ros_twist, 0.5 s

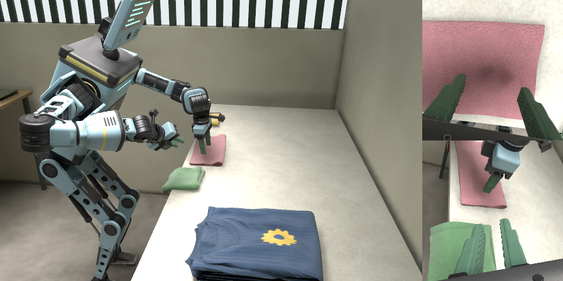R 456 -263 970, 42 73 -54, 79 0 61, 20. L 535 -66 863, 12 9 -99, -17 -98 -11, 66. Base. Camera 729 -1481 1540, -11 90 -41, 99 12 0

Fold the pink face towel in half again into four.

right_twist: {linear: {x: -0.001, y: -0.020, z: 0.014}, angular: {x: 0.02, y: 0.07, z: 0.03}}
right_gripper: {position: 0.020}
left_twist: {linear: {x: 0.012, y: -0.056, z: -0.031}, angular: {x: 0.03, y: 0.13, z: 0.28}}
left_gripper: {position: 0.065}
cmd_vel: {linear: {x: 0.000, y: 0.000}, angular: {z: 0.000}}
